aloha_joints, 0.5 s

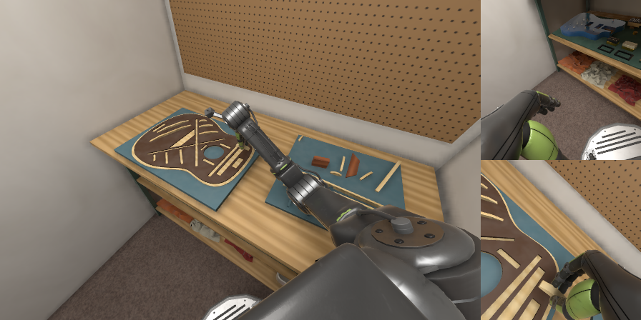R joints 41 23 -21 93 0 -108 60, 565 -312 963, 2 1 -100, 61 -79 0, 8, tips 15 34 125, 23 58 126, 6 56 126, -10 42 58, -22 41 52. L joints -60 8 14 135 38 -47 1, 146 220 773, -8 -38 -92, -98 -13 14, 96, tips 15 12 123, 21 -106 124, 4 -106 125, -13 -107 122, -28 -104 102. Torso joints 462. Base. Head -29 46. Camera 91 -39 1434, 61 -33 -72, -48 -88 0
[-1.049, 0.133, 0.249, 2.360, 0.659, -0.821, 0.020, 1.00, 0.015, 0.012, 0.123, 0.021, -0.106, 0.124, 0.004, -0.106, 0.125, -0.013, -0.107, 0.122, -0.028, -0.104, 0.102, 0.724, 0.399, -0.370, 1.618, -0.005, -1.883, 1.054, 0.08, 0.015, 0.034, 0.125, 0.023, 0.058, 0.126, 0.006, 0.056, 0.126, -0.010, 0.042, 0.058, -0.022, 0.041, 0.052, 0.462, 0.000, 0.000, 0.000, -0.500, 0.798]

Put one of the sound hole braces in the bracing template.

[-1.049, 0.134, 0.249, 2.360, 0.659, -0.821, 0.020, 1.00, 0.015, 0.012, 0.123, 0.021, -0.106, 0.124, 0.004, -0.106, 0.125, -0.013, -0.107, 0.122, -0.028, -0.104, 0.102, 0.854, 0.145, -0.507, 1.361, -0.146, -1.869, 1.209, 0.00, 0.015, 0.043, 0.123, 0.023, 0.055, 0.124, 0.006, 0.051, 0.123, -0.011, 0.042, 0.058, -0.021, 0.041, 0.053, 0.462, 0.000, 0.000, 0.000, -0.498, 0.797]
